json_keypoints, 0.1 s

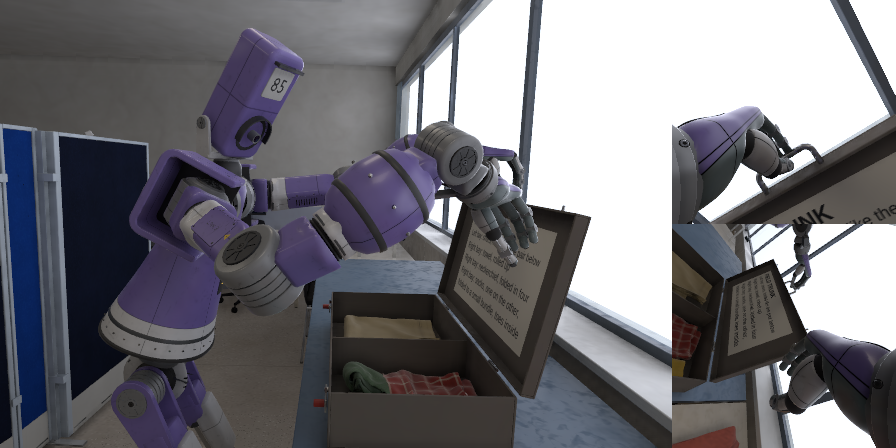R 580 -354 424, 51 1 -86, 49 82 29, 40, tips 15 20 124, 21 75 125, 4 74 125, -13 75 122. L 763 92 507, 47 -1 -88, -88 1 -47, 6, tips 15 -37 125, 21 -58 125, 4 -58 126, -13 -59 122. Base. Camera 283 -1035 543, 3 99 -12, 100 -2 3
{"right": {"points": [519.1, -354.5, 526.9, 565.5, -378.5, 414.8, 594.5, -329.2, 432.3], "thumb": [15.0, 19.7, 124.3], "index": [21.1, 74.7, 125.5], "middle": [3.8, 74.2, 125.2], "ring": [-12.6, 74.9, 121.7]}, "left": {"points": [706.6, 92.6, 612.6, 751.8, 91.9, 500.7, 774.9, 91.7, 513.1], "thumb": [14.9, -37.1, 124.5], "index": [21.3, -58.2, 125.2], "middle": [3.5, -58.3, 125.7], "ring": [-12.9, -59.0, 122.3]}, "base": [0.0, 0.0, 0.000]}

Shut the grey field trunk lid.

{"right": {"points": [518.9, -354.6, 527.2, 565.2, -378.6, 415.0, 594.4, -329.1, 432.6], "thumb": [15.0, 19.5, 124.3], "index": [21.0, 74.0, 125.6], "middle": [3.8, 74.2, 125.1]}, "left": {"points": [706.2, 92.8, 612.6, 754.1, 91.9, 502.1, 771.8, 91.9, 511.5], "thumb": [18.0, -63.2, 112.2], "index": [20.2, -43.1, 119.2], "middle": [4.6, -46.9, 120.8], "ring": [-11.8, -53.5, 120.2]}}
